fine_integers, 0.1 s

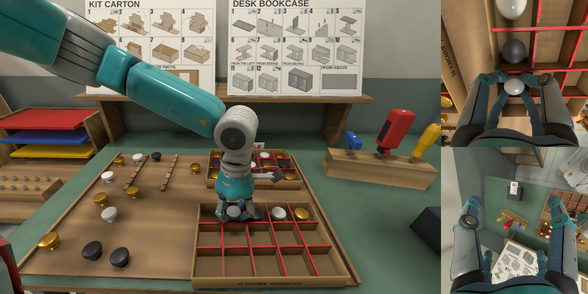R 496 -43 569, 24 -34 -91, 4 94 -34, 126, tips 0 -73 123, 72 0 123, 0 72 123, -72 0 123. L 393 201 50, 0 -1 -100, -13 -99 1, 29, tips 0 21 123, 21 0 123, 0 -21 124, -21 0 123. Base. Head 37 32. Camera 148 54 406, 68 51 -53, 60 -80 0
49607,-4290,56860,6,28476,-5122,12610,0,-7256,12322,7236,0,12328,0,7237,12328,-7237,0,12328,39307,20053,5008,31252,-2065,49,2902,0,2097,12335,2146,0,12292,0,-2144,12368,-2089,0,12301,0,0,0,6465,5602

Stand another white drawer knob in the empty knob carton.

49597,-4292,56868,7,28475,-5122,12610,0,-7253,12323,7235,0,12329,0,7235,12329,-7235,0,12329,39326,20135,4870,31253,-2061,64,1430,0,1897,12235,1946,0,12192,0,-1844,12268,-1889,0,12201,-34,1,-1,6463,5601
